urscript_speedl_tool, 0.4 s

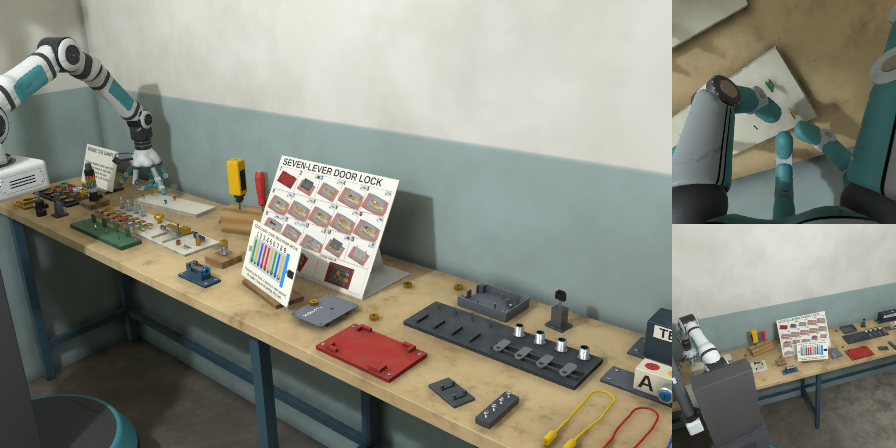R -698 708 2337, 0 100 0, 53 0 85, 21, tips 0 -18 133, 113 -37 129, 11 15 133, -11 15 133, -109 -35 132. Base. Camera 750, -2 35 94, 100 5 0

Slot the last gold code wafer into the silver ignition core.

speedl(in_tool([-0.002, 0.005, 0.001, 0.00, 0.00, 0.14]), a=5)
rq_move(222)
set_thumb([0.000, 0.000, 0.000])
set_index([0.000, 0.000, 0.000])
set_middle([0.000, 0.000, 0.000])
set_ring([0.000, 0.000, 0.000])
set_little([0.000, 0.000, 0.000])
set_base([0.000, 0.000, 0.000])
